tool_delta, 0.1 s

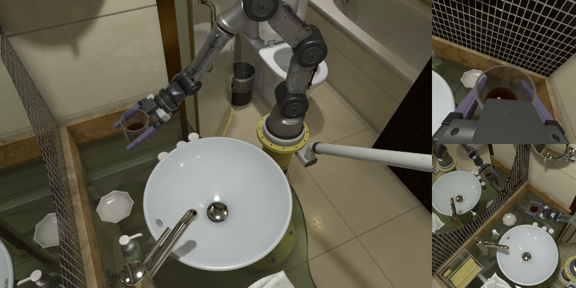R -261 683 567, -78 45 -43, -55 -19 81, 73. Camera 1670, 0 79 62, 100 0 0

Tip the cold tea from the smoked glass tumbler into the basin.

R503446486515504481494
